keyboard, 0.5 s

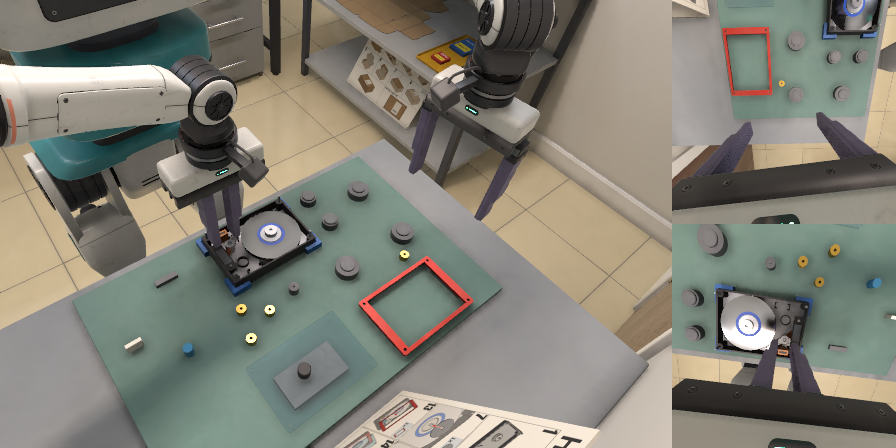R -122 589 442, 0 100 0, -78 0 -62, 22. L 211 497 479, 0 100 0, -71 0 70, 112. Base. Camera 634, 7 78 62, 100 -9 0

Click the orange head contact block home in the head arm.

R> r2 k1 l1
